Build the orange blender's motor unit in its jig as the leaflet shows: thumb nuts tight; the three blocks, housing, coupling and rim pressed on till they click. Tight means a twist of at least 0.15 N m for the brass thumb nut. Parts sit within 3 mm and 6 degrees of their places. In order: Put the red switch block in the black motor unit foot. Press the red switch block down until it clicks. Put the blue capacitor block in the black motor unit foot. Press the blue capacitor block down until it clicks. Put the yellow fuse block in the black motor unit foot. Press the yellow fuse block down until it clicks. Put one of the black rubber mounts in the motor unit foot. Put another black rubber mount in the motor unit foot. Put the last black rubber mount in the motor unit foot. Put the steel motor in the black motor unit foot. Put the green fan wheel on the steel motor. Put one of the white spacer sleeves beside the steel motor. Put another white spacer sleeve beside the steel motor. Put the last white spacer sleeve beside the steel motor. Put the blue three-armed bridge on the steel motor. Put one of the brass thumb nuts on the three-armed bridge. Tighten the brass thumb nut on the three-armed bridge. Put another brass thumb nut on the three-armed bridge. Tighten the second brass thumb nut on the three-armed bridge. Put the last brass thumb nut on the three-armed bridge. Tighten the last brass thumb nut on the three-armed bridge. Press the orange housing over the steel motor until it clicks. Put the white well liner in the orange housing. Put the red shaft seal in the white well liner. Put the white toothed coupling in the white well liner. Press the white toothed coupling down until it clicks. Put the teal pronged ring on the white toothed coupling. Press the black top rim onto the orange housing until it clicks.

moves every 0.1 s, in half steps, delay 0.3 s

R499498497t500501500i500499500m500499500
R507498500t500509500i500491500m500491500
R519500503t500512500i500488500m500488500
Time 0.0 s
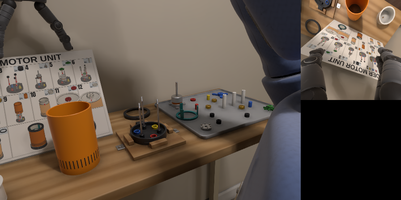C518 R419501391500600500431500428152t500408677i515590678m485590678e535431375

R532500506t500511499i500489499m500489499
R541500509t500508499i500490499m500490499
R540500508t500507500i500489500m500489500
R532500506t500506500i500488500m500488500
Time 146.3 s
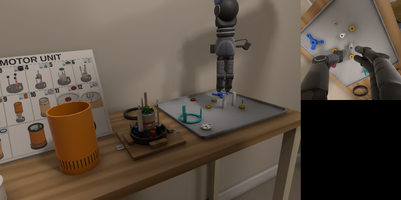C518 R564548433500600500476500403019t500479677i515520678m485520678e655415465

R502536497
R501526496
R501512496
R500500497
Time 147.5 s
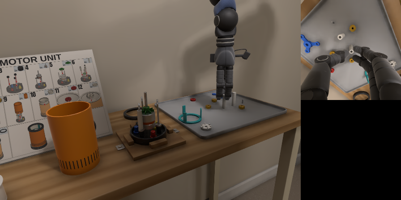C518 R564557433500600500476500403008t500485677i515516678m485515678e653419466

Rt500504498i500496498m500499499
hold
hold
Rm500499500
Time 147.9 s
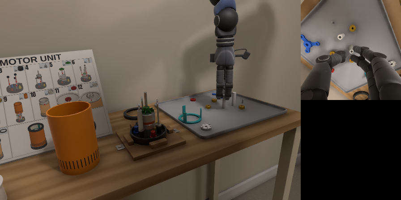C518 R564557433500600500476500403003t500486677i515515679m485509678e653419466

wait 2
R500480497
R500462497
R496452495500502500500e512478497
R487448491500506500500e503474502
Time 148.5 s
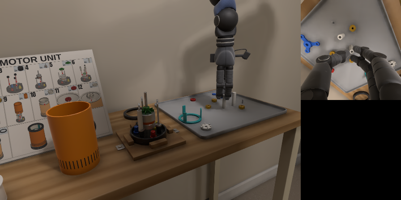C518 R564556433500600500476500403002t500487677i515515678m485509678e653419466

R461452479500516500500
R437462464501526498500
R420468457501532498500
R417470455501536498500e396490521
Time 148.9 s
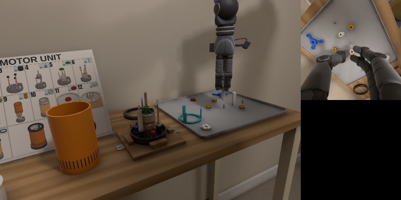C518 R563547432499600500474500403002t500487677i515515678m485509678e655414465

R415470454500536500500e397486517
R418470453500536500500
R418470453500536500500
R418472453500536500500
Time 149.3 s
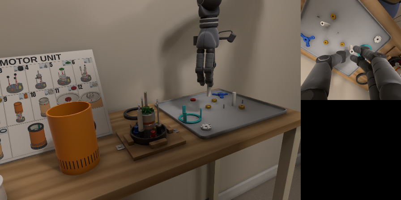C518 R545539423500600501449501414002t500487677i515515678m485509678e634412470

R417472455499536502500e402488496
R417472455499536502500e403482491
R415470454500536500500
R415470454500536500500e405472485
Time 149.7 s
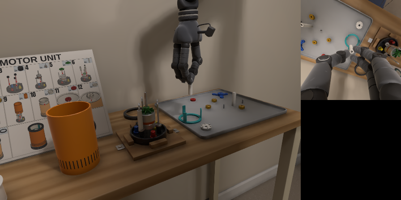C518 R527533413500600501427500432002t500487677i515515678m485509678e609410472

R418470453499534502500e403452477
R420470454499534502500e408462473
R424472458500534500500
R431476462500530500500
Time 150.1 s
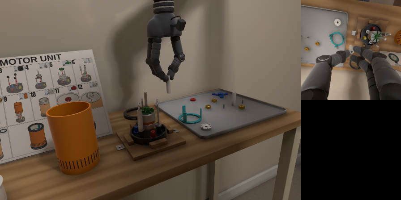C518 R508527403500600500411500454002t500487677i515515678m485509678e585404469

R448482473500522503500
R467486481500514503500
R487492488
R496496492500502500500
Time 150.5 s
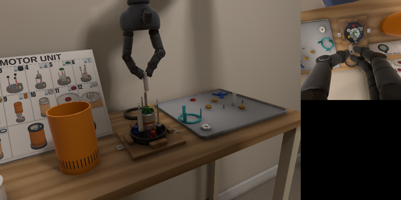C518 R491522394500600500403500477002t500487677i515515678m485509678e565398464

hold
hold
hold
hold
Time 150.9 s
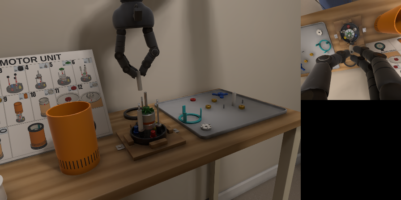C518 R488521393500600500402500482002t500487677i515515678m485509678e561398462

hold
R501506491
R503516485
R503518485
R503514490
R502512494e500504500
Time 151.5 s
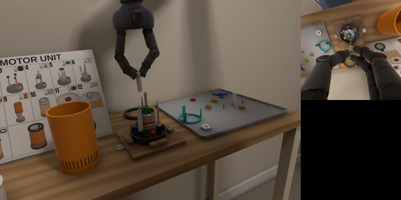C518 R489522392500600500402500482002t500487677i515515678m485509678e561399462

R501510496e502502501
R501504496e505506504
hold
R500498497
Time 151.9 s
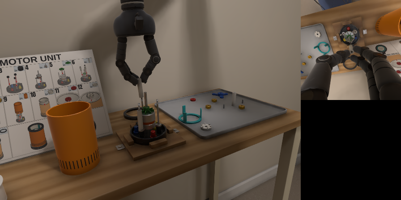C518 R489526390500600500402500482002t500487677i515515678m485509678e559401461

hold
R500500497
R501512498
R503526500
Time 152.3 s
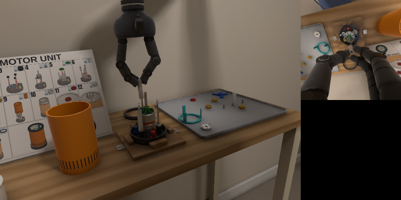C518 R489527390500600500402500482002t500487677i515515678m485509678e559401461

R503540500
R503550500
R501552498
R501548498e497534500
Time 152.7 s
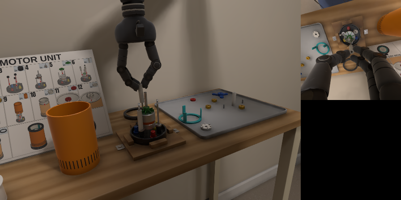C518 R489531391500600500402500482002t500487677i515515678m485509678e559404462

R501536498e500522500
R501524496
R500512497
hold
